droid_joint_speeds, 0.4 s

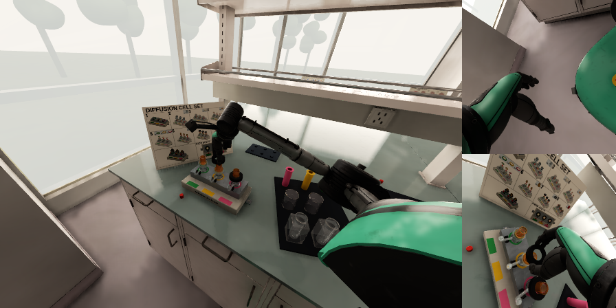R joints 59 54 -42 108 42 -91 55, 552 -278 1010, 0 0 -100, 94 -33 0, 44, tips 15 18 124, 24 77 125, 7 78 125, -10 43 56, -22 41 51. L joints -25 9 0 59 3 0 -4, 131 312 419, -13 16 -98, -99 7 14, 96, tips 15 12 123, 21 -106 124, 4 -106 125, -13 -107 122, -28 -104 102. Torso joints 269. Base. Head -32 28. Camera 121 -48 1343, 70 -47 -54, -53 -85 5

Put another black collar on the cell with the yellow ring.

[-0.06, 0.02, -0.01, 0.00, -0.04, 0.06, 0.02, 0.69, 0.000, 0.000, 0.000, 0.000, 0.000, 0.000, 0.000, 0.000, 0.000, 0.000, 0.000, 0.000, 0.000, 0.000, 0.000, 0.00, 0.00, 0.00, 0.00, 0.00, 0.00, 0.00, 0.00, 0.000, 0.000, 0.000, 0.000, 0.000, 0.000, 0.000, 0.000, 0.000, 0.000, 0.000, 0.000, 0.000, 0.000, 0.000, 0.000, 0.000, 0.000, 0.000, 0.00, 0.00]
